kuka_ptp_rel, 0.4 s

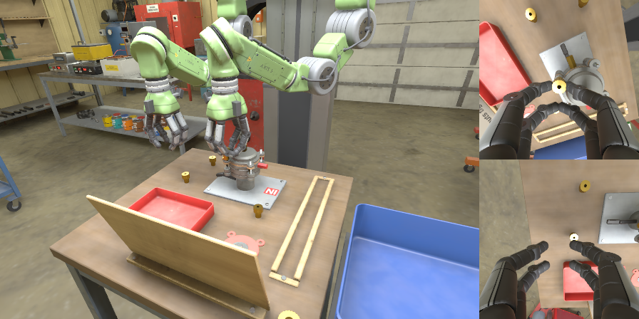R joints 3 -13 45 86 106 163 13, 452 -216 946, 0 0 -100, 0 100 0, 32, tips 18 -24 146, 18 24 147, -18 24 146, -18 -24 146. L joints -30 2 37 79 108 162 112, 454 -14 956, 0 0 -100, -90 43 0, 16, tips 18 16 146, 18 -16 146, -18 -6 143, -18 5 143. Torso joints 788. Base. Camera 975 296 1251, -78 -42 -47, -45 89 -5

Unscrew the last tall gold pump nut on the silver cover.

R: GRIP(32.3)
L: PTP_REL {A1 -0.02, A2 -0.07, A3 -0.34, A4 0.59, A5 -0.52, A6 0.52, A7 2.41}
L: GRIP(1.1)
L: SET_thumb({thumb_x -0.1, thumb_y 1.1, thumb_z 0.2})
L: SET_index({index_x 0.0, index_y -2.0, index_z 1.0})
L: SET_middle({middle_x 0.0, middle_y -1.0, middle_z 1.0})
L: SET_ring({ring_x 0.0, ring_y 1.0, ring_z 1.0})
